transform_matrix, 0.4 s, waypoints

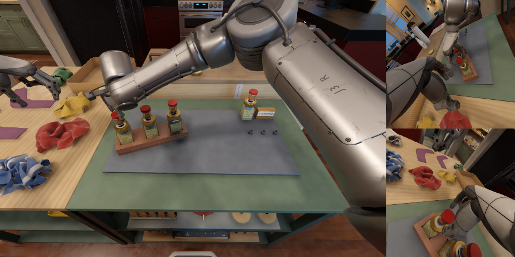R 598 295 204, 0 3 -100, 70 71 2, 37, tips 13 14 134, 16 87 135, 7 47 77, -11 44 69. L 545 481 305, 0 0 -100, -54 84 0, 67, tips 12 -9 134, 25 -93 136, 7 -93 135, -11 -43 71. Base. Head 0 46. Camera 136 4 599, 69 0 -72, 0 -100 0
right matrix: -0.714 0.700 -0.001 0.598 0.700 0.713 0.033 0.295 0.024 0.023 -0.999 0.204; gripper: 0.037; thumb: 0.013 0.014 0.134; index: 0.016 0.087 0.135; middle: 0.007 0.047 0.077; ring: -0.011 0.044 0.069
left matrix: -0.845 -0.535 0.002 0.545 -0.535 0.845 -0.002 0.481 0.000 -0.003 -1.000 0.305; gripper: 0.067; thumb: 0.012 -0.009 0.134; index: 0.025 -0.093 0.136; middle: 0.007 -0.093 0.135; ring: -0.011 -0.043 0.071
base: 0.000 0.000 0.000
head: 0.001 0.799

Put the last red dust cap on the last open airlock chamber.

right matrix: -0.714 0.700 -0.001 0.598 0.700 0.713 0.033 0.294 0.024 0.023 -0.999 0.223; gripper: 0.039; thumb: 0.013 0.012 0.134; index: 0.016 0.090 0.135; middle: 0.007 0.047 0.080; ring: -0.011 0.043 0.071
left gripper: 0.068; index: 0.025 -0.094 0.135; middle: 0.006 -0.093 0.135; ring: -0.011 -0.044 0.071
